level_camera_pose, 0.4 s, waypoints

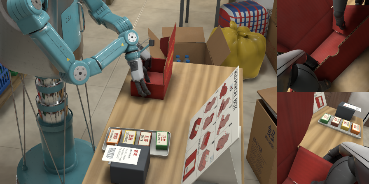R 39 981 1504, 43 89 12, -15 20 -97, 35, tips 16 22 124, 21 72 125, 4 73 125. L 7 999 1671, -10 99 2, -95 -10 28, 0, tips 17 -41 122, 21 -53 123, 5 -53 123. Base. Camera 1020, 0 55 83, 100 0 0
R510745626543589512485520403035t500500500i500500500m500500500 L502750668490599502405490528000t500500500i500500500m500500500 B500500500

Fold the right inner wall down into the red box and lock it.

R509748625542591507478517404023t499508499i500495499m500495500 L501753668488599503405488528000t504470483i498521489m500508496
